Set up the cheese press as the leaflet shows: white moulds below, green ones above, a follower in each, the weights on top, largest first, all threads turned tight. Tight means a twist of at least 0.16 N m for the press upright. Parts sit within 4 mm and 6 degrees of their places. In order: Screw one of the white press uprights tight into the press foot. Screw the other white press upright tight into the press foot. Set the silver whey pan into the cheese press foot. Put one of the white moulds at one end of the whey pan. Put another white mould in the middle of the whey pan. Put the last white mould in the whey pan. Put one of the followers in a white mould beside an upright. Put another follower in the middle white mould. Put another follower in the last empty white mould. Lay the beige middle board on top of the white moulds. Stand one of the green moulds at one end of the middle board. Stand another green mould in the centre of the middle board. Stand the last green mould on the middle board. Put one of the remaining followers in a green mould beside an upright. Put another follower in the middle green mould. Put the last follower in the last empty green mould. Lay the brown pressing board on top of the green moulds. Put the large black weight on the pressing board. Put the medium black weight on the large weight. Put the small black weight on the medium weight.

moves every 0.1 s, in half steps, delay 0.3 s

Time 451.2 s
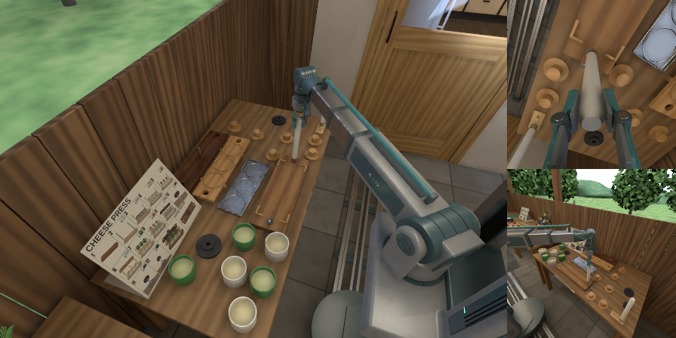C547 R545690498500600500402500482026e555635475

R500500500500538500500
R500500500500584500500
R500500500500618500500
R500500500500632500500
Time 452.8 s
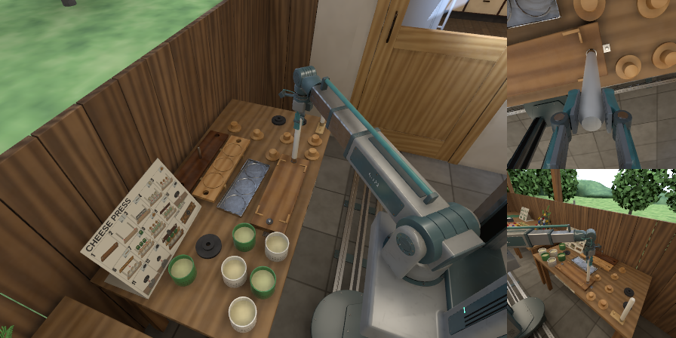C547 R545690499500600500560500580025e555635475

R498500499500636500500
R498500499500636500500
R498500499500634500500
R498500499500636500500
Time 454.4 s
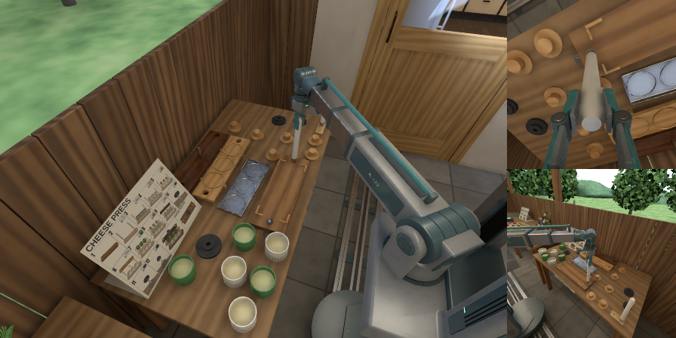C547 R545690498500600500427500432025e555635475

hold
R499500502500500500510
hold
hold
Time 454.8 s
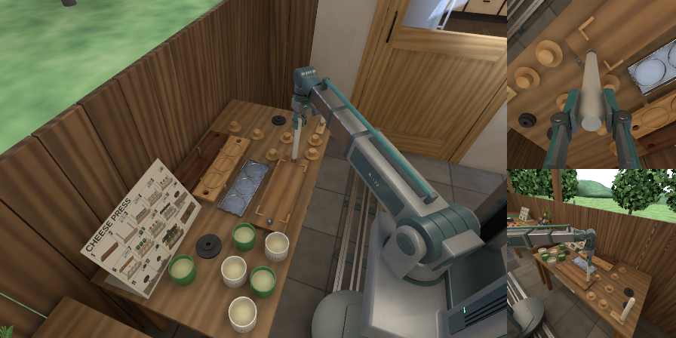C547 R545690498500600500418500443025e555635475

R500500500
R501500498500496500500
R500500500500462500500
R500500500500418500500
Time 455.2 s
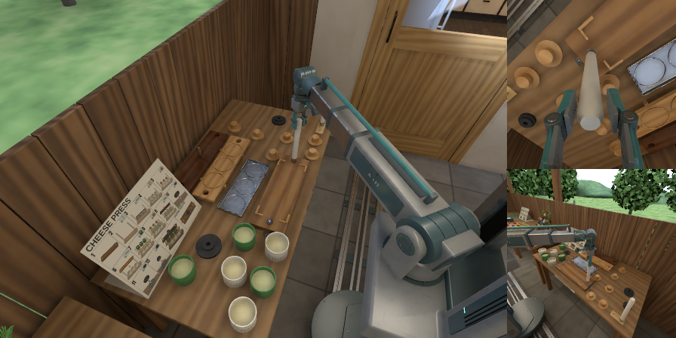C547 R545690498500600500418500443036e555635476

R500500500500384500500
R500500500500370500500
R500500500500368500500
R500500500500368500500
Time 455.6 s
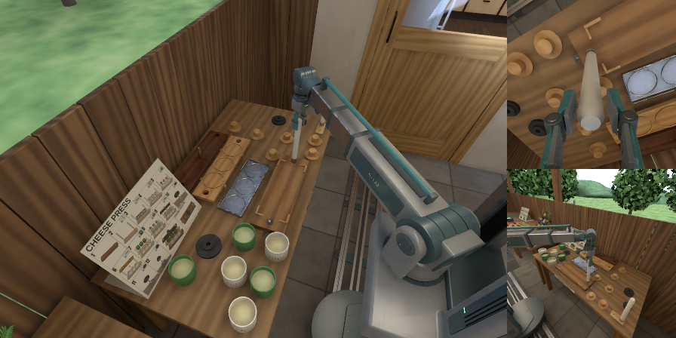C547 R545690498500600500438500422036e555635475

R500500500500368500500
R500500500500366500500
R500500500500366500500
R500500500500366500500
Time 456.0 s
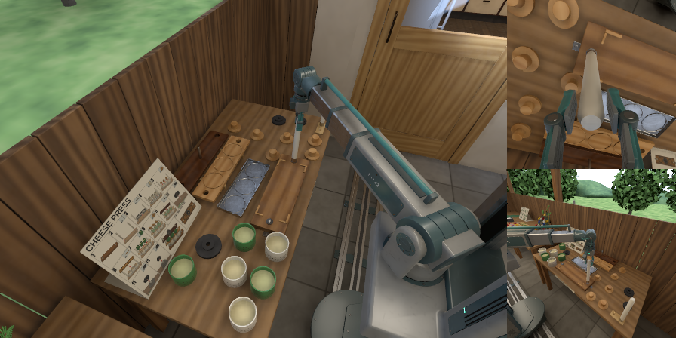C547 R545690498500600500514500401036e555635475

R500500500500368500500
R500500500500368500500
R500500500500368500500
R500500500500366500500
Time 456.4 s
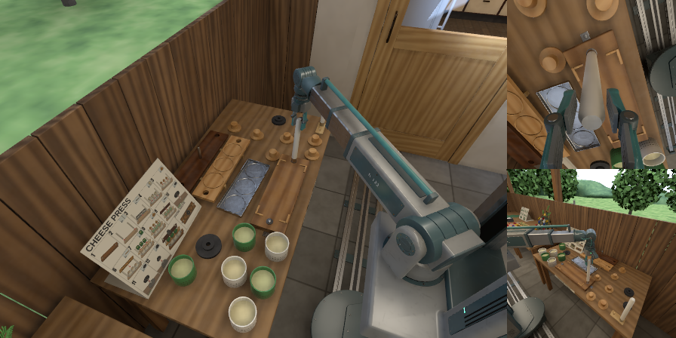C547 R545690498500600500576500435036e555635475

R500500500500366500500
R500500500500366500500
R500500500500366500500
R500500500500368500500
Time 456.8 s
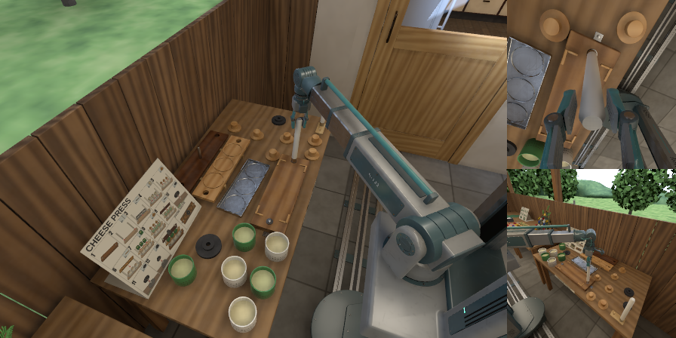C547 R545690498500600500599500511036e555635475

R500500500500368500500
R500500500500368500500
R500500500501366498500
R500500500501366498500
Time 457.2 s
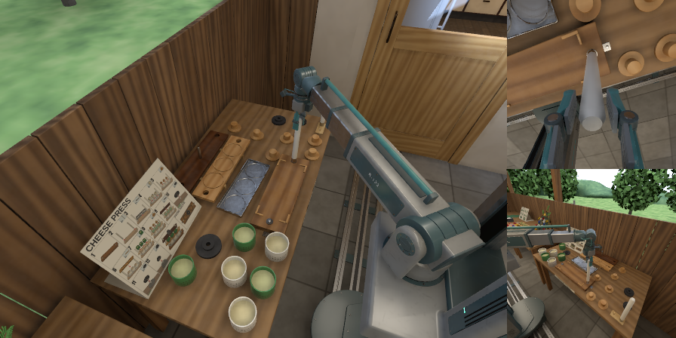C547 R545690498500600500552500586036e555635475

R500500500500366500500
R500500500500368500500
R500500500500368500500
R500500500500366500500
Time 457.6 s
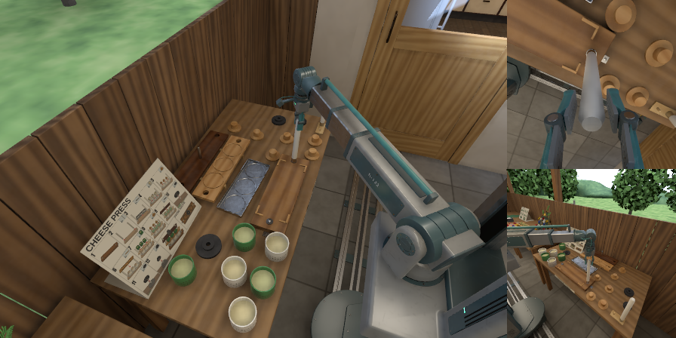C547 R545690498500600500482500598036e555635475

R500500500500366500500
R500500500500370500500
R500500500500404500500
R500500500500448500500
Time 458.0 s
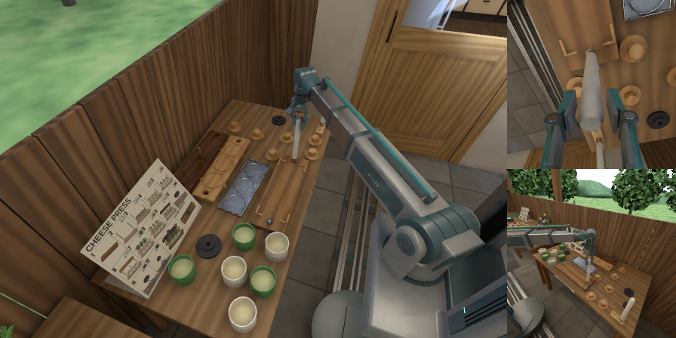C547 R545690498500600500411500545036e555635475

hold
R500500500500496500465
hold
hold
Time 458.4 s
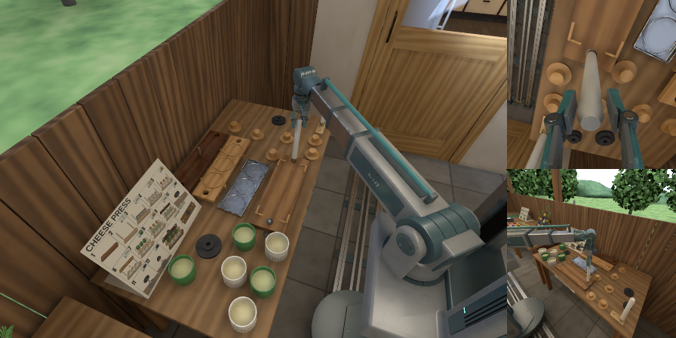C547 R545690498500600500400500494036e555635475

hold
hold
hold
R500500500500504500500
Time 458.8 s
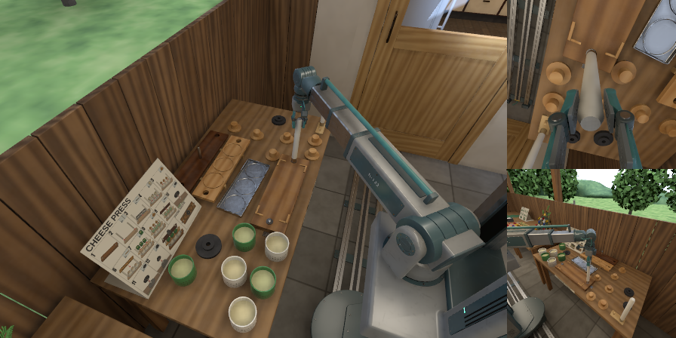C547 R545690498500600500400500494026e555635475

R500500500500538500500
R500500500500582500500
R500500500500616500500
R500500500500628500500
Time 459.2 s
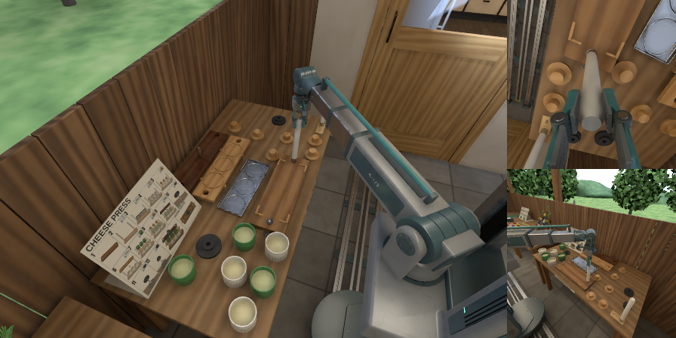C547 R545690498500600500400500495025e555635475

R500500500500632500500
R500500500500634500500
R500500500500634500500
R500500500500632500500
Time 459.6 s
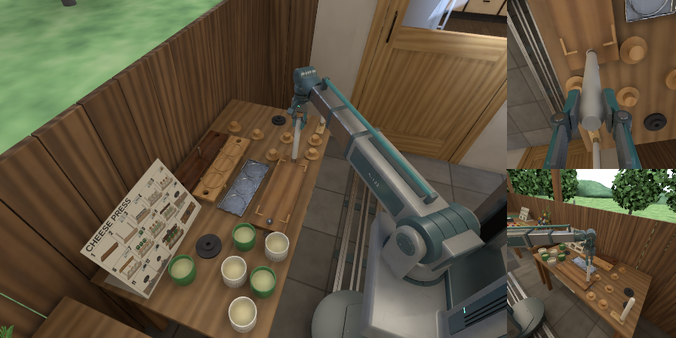C547 R545690498500600500414500551025e555635475

R500500500500616500500
R500500500500592500500
R500500500500558500500
R498500499500530500500
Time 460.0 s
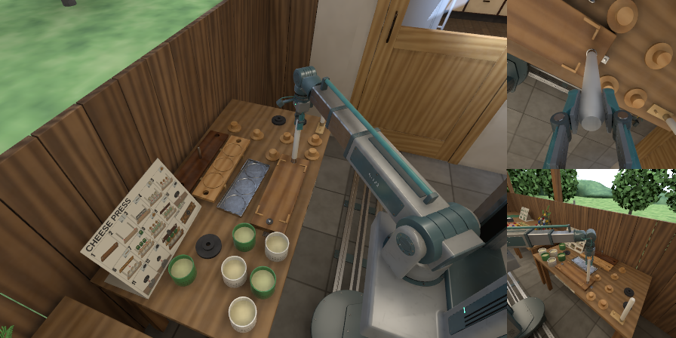C547 R545690498500600500488500599025e555635476

hold
hold
hold
R500500500500502500518
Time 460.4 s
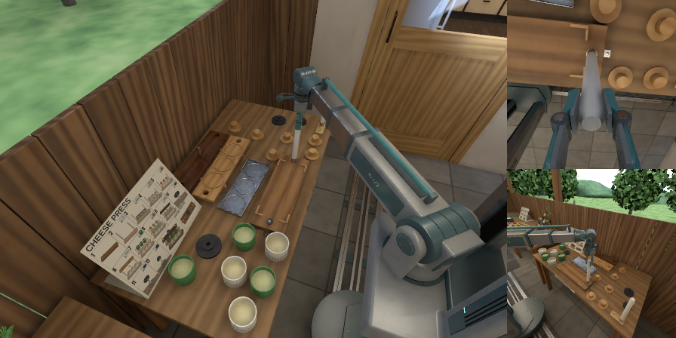C547 R545690499500600500520500598025e555635476

hold
hold
hold
hold
hold
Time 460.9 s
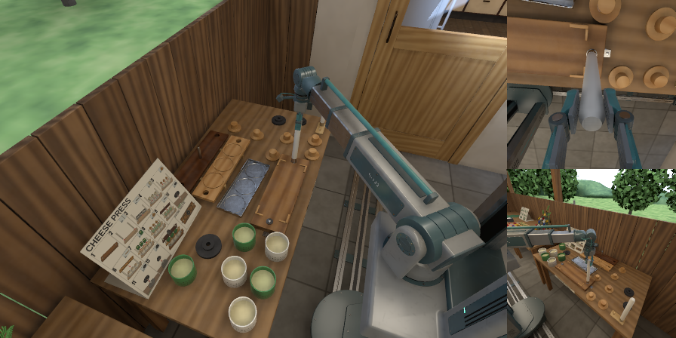C547 R545690498500600500522500598029e555635475

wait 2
R500486500
R500468500
R500436500
R502412501500498500500
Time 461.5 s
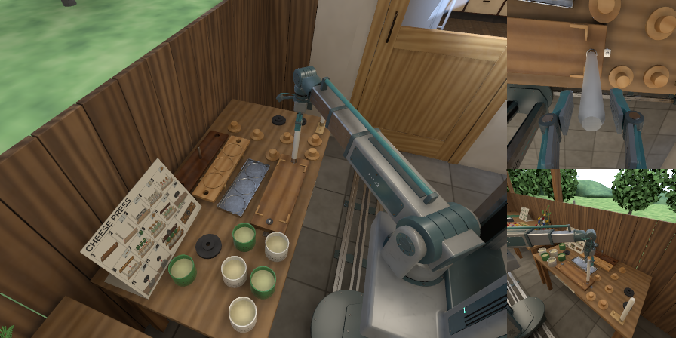C547 R545690498500600500522500598044e555635475

R508398509500496500500
R516402522500494500500
R532432546500492500500
R548464570500492500500
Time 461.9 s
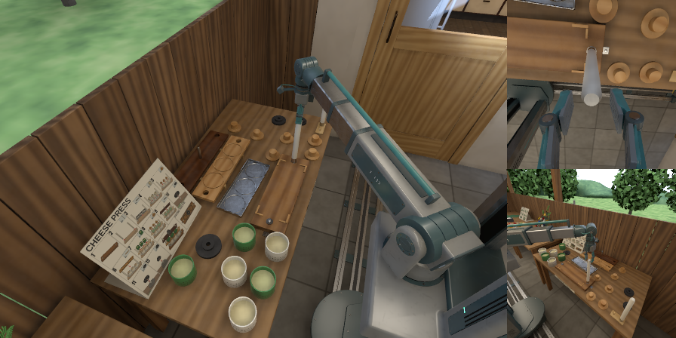C547 R545678499500600500522500598044e555627476

R563490589500492500500
R571500601500492500500
R576504605500492500500
R575506607500492500500
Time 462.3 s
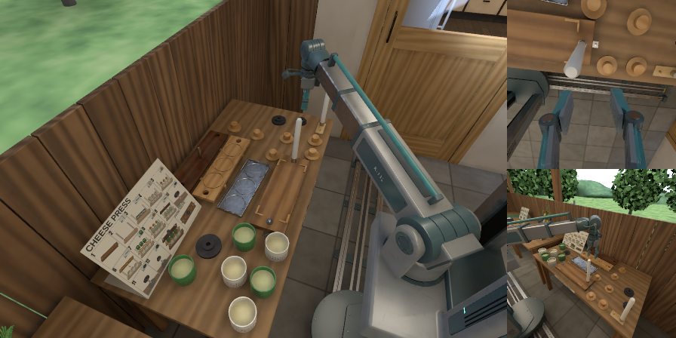C547 R551667507500600500517500599044e559616482

R570508608500492500500
R569512610501492498500
R565518611501492498500
R562522612501492498500
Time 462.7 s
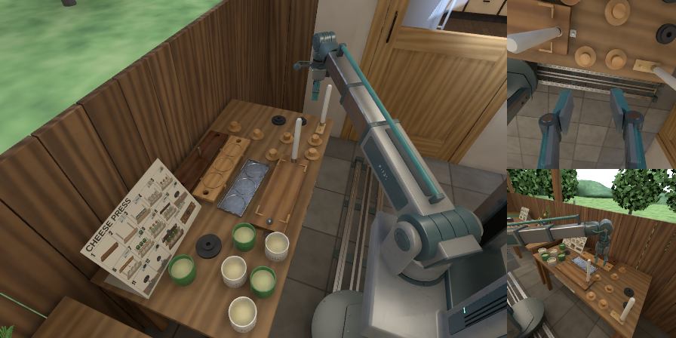C547 R563667524499600500513500599044e569615500

R559524612500492500500
R558526613500494500500
R555530614500492500500
R555532614501492498500
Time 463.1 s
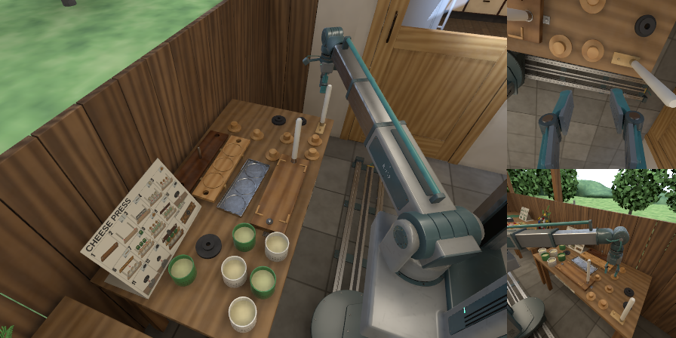C547 R576671546500600500507500600044e579618519

R552532608501492498500
R547532599501494498500
R535530575500494500500
R524524549
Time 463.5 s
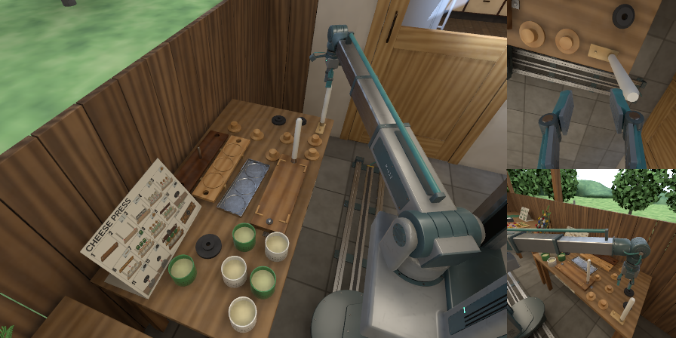C547 R586676566500600499502501600044e588622539

R513514525
hold
hold
hold
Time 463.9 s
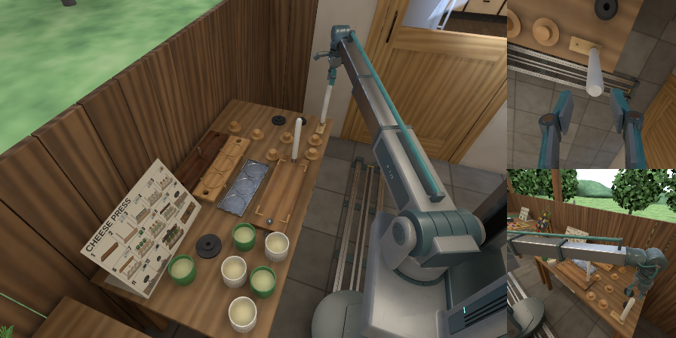C547 R592681578500600499499501600044e594626554

R498508499
R497520500
R497536500
R499546502
R500552500
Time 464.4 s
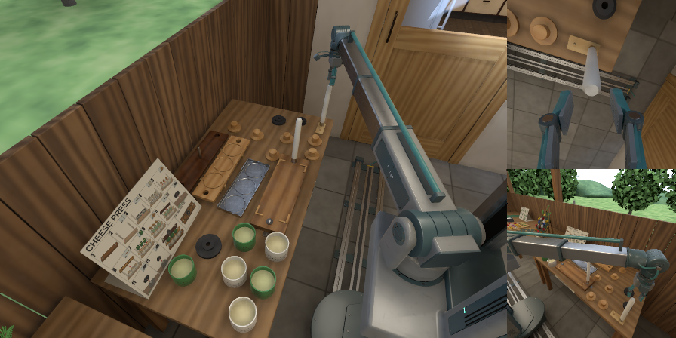C547 R592682579500600499499501600044e594627555

R500550500
R500544500
R500534500
R500518500
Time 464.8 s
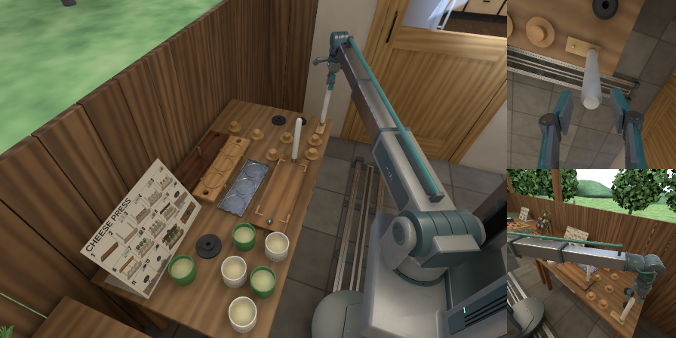C547 R592688580500600499499501600044e594634555

hold
R500502500
R500500500502500501460
R500500500502500501460
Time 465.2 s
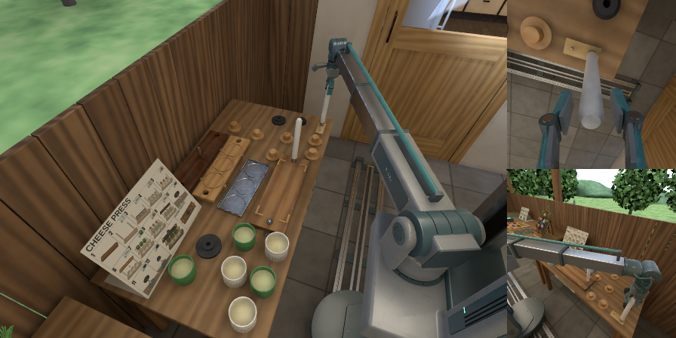C547 R592696580500600499499501600044e594640555

R501500498500500500460
hold
R500500500500500500463
hold
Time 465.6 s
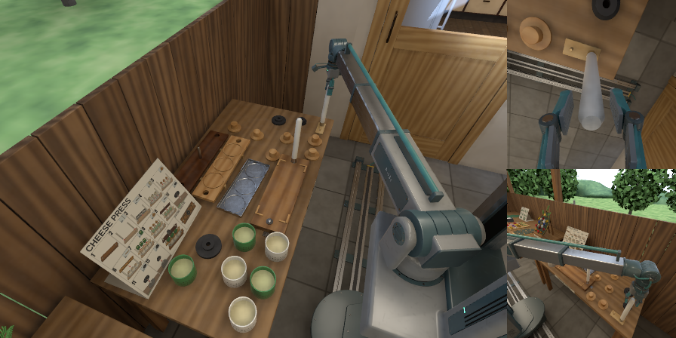C547 R592696579500600500499500600044e594640555

hold
hold
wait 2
R500486500
R500470500501498498500
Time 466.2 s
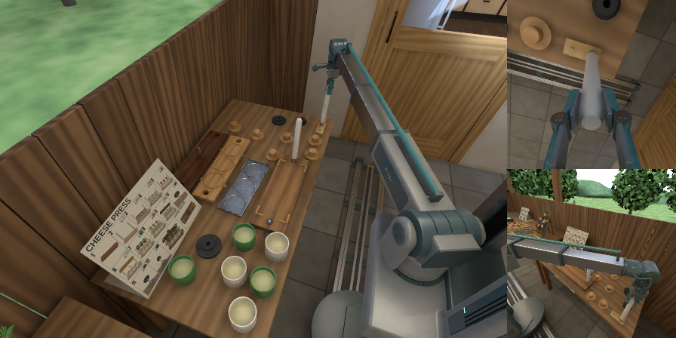C547 R592696579500600500499500600025e594640555

R498446496500492500500
R496428486500486500500
R490422462500474500500
R481426436500464500500
R473440408500458500500
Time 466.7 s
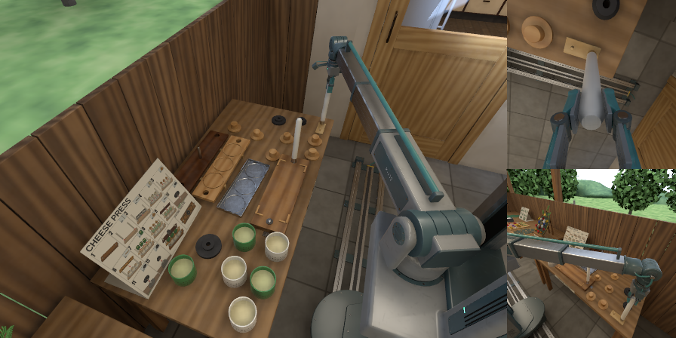C547 R592692579500600500497500600025e594636554

R468458388500456500500
R464474376500456500500
R461486374500458500500
R457492376500460500500
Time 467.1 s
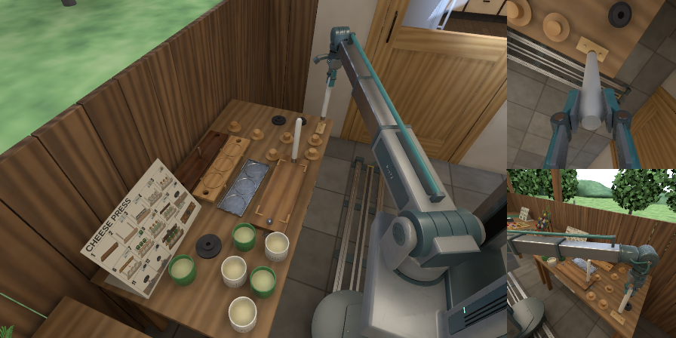C547 R589679570500600500478500598025e592625545

R455494377500462500500
R450496378500460500500
R450496378500460500500
R447498378498460499500
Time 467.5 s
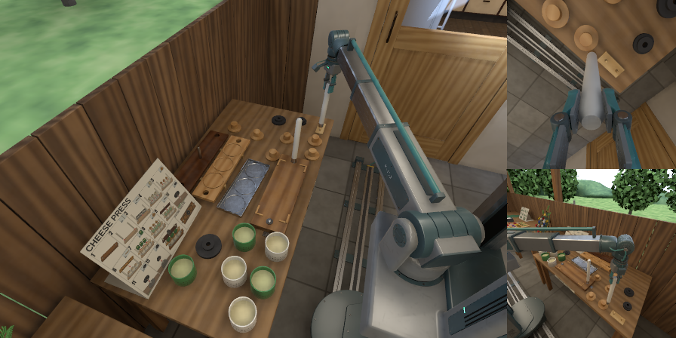C547 R583676548500600500454500589025e586622523

R447498378497462500500
R443500379499462502500
R443500379499462502500
R442500381500460500500
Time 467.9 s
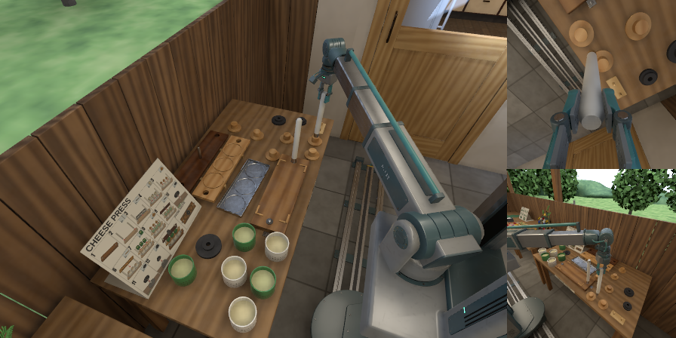C547 R574675526500600501433500575025e578622501

R442500381500460500500
R442500381500460500500
R442502381500460500500
R442502381499462502500
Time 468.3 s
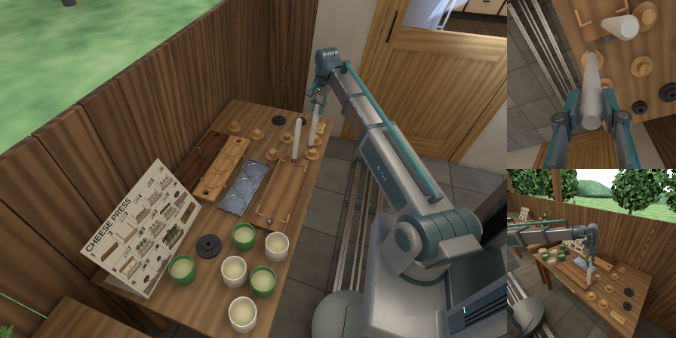C547 R565675507500600500419500559025e570623480

R440502382499462502500
R440502382499462502500
R439502381500460500500
R439502381500460500500
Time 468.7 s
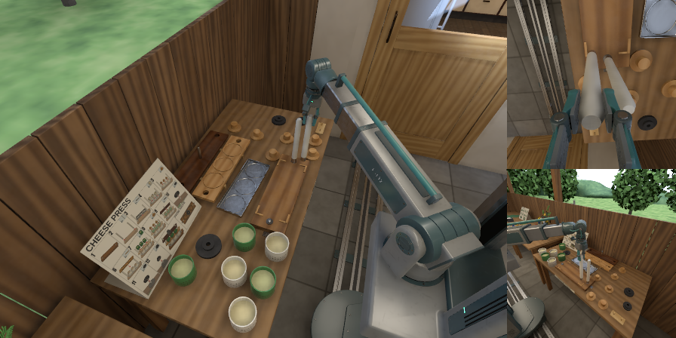C547 R553676483500600501406500534025e562623460

R440502382500460500500
R440502382497462500500
R439502384497462500500
R437500383499460502500
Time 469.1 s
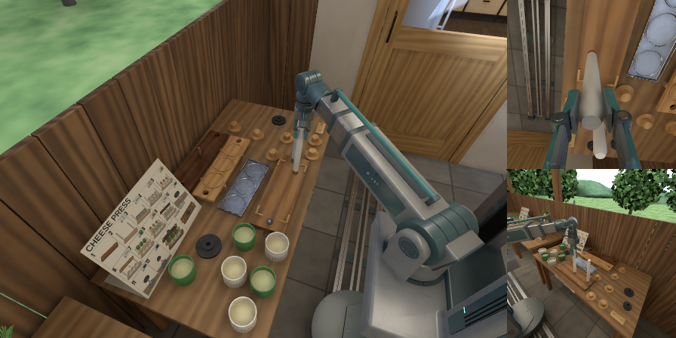C547 R542676462500600501401500511025e554624440

R437500383500460500500
R437502383500460500500
R439504384499462502500
R439506390499462502500
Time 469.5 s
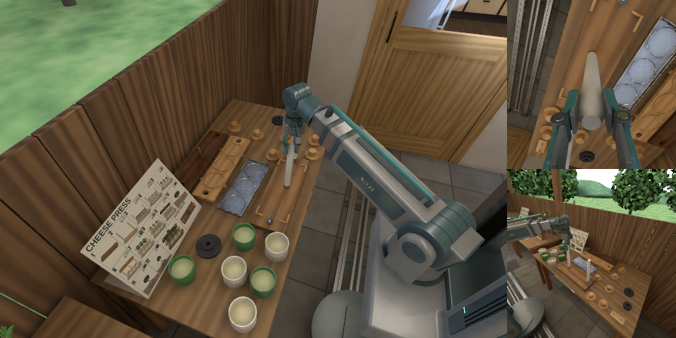C547 R531677441500600500401500486025e546625422

R444506396499464502500
R456508422499470502500
R471510448497480500500
R487508475497488500500
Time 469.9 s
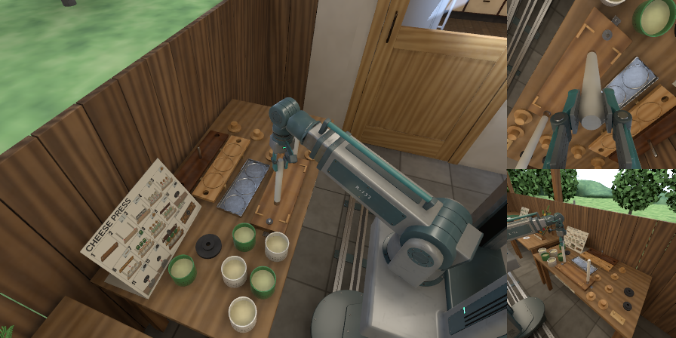C547 R521677423500600501406501466025e538626404

R495504490
hold
hold
hold
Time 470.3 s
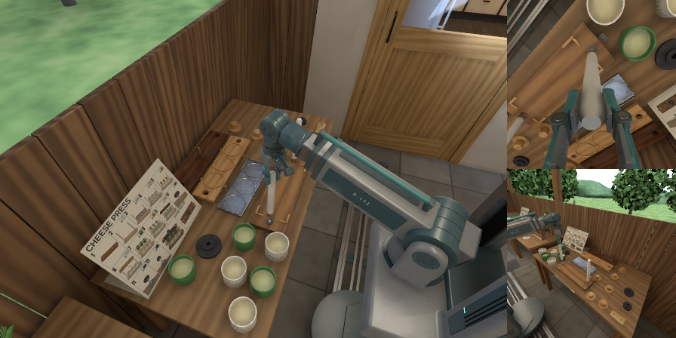C547 R514679409500600500414500450025e534628395

R499510502
R499524502
R500532500
R500532500
R500528500
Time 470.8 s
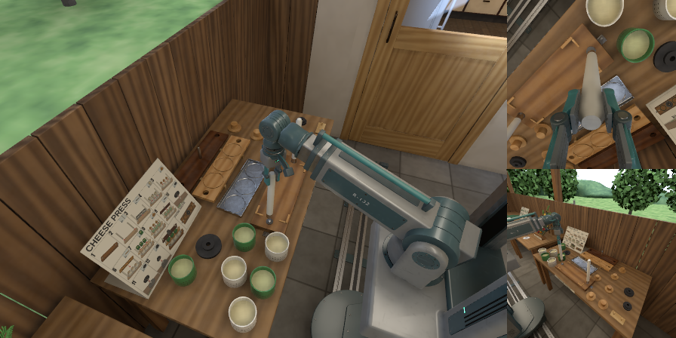C547 R514680409500600500414500449025e534628395

R500522500
R500516500
R500520500
hold
